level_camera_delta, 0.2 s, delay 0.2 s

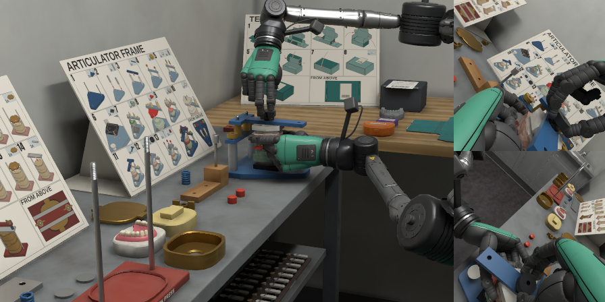R 85 342 1546, 1 100 2, -29 3 -96, 21, tips 14 29 124, 24 65 125, 6 64 125, -10 40 62, -21 39 56. L 84 394 1537, -49 1 87, 87 0 49, 43, tips 14 -8 124, 14 -86 125, 6 -45 63, -10 -43 56, -22 -42 51. Base. Camera 479, 0 27 96, 100 1 0

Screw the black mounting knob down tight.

R501499500500591503485t503513497i498493499m500494498r500500496l500501497 L500499500500500500485t503481498i502519499m500500500r500500500l501500500 B500500500
